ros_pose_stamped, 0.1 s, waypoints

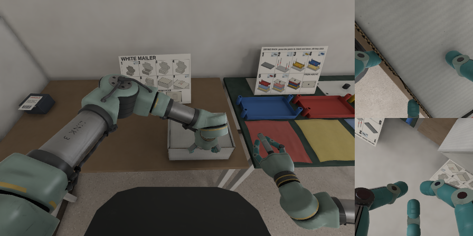R 413 -319 223, 98 1 -21, -2 100 -3, 20, tips 0 -18 146, 16 9 146, -16 9 147. L 452 -111 124, 28 0 -96, 96 1 28, 91, tips 0 53 146, 46 -28 146, -46 -27 147. Base. Head 0 50. Camera 102 -3 724, 64 0 -77, 0 -100 0
right_pose: {position: {x: 0.4130, y: -0.3192, z: 0.2231}, orientation: {x: -0.017, y: 0.776, z: -0.007, w: 0.630}}
right_gripper: {position: 0.0198}
right_thumb: {thumb_x: 0.0000, thumb_y: -0.0178, thumb_z: 0.1463}
right_index: {index_x: 0.0157, index_y: 0.0088, index_z: 0.1464}
right_middle: {middle_x: -0.0157, middle_y: 0.0086, middle_z: 0.1467}
left_pose: {position: {x: 0.4524, y: -0.1111, z: 0.1243}, orientation: {x: 0.695, y: 0.705, z: 0.097, w: 0.102}}
left_gripper: {position: 0.0908}
left_thumb: {thumb_x: 0.0000, thumb_y: 0.0533, thumb_z: 0.1465}
left_index: {index_x: 0.0463, index_y: -0.0275, index_z: 0.1464}
left_middle: {middle_x: -0.0456, middle_y: -0.0272, middle_z: 0.1465}
base: {forward: 0.0000, left: 0.0000, turn_left: 0.000}
head: {pan: 0.001, tilt: 0.872}

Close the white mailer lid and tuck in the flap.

right_pose: {position: {x: 0.4136, y: -0.3194, z: 0.2232}, orientation: {x: -0.017, y: 0.776, z: -0.007, w: 0.630}}
right_gripper: {position: 0.0200}
right_thumb: {thumb_x: 0.0000, thumb_y: -0.0180, thumb_z: 0.1464}
right_index: {index_x: 0.0161, index_y: 0.0083, index_z: 0.1464}
right_middle: {middle_x: -0.0160, middle_y: 0.0088, middle_z: 0.1469}
left_pose: {position: {x: 0.4701, y: -0.1204, z: 0.1236}, orientation: {x: 0.697, y: 0.705, z: 0.090, w: 0.095}}
left_gripper: {position: 0.0897}
left_thumb: {thumb_x: 0.0000, thumb_y: 0.0535, thumb_z: 0.1465}
left_index: {index_x: 0.0456, index_y: -0.0258, index_z: 0.1467}
left_middle: {middle_x: -0.0462, middle_y: -0.0262, middle_z: 0.1466}
base: {forward: -0.0003, left: 0.0000, turn_left: 0.000}
head: {pan: -0.007, tilt: 0.872}
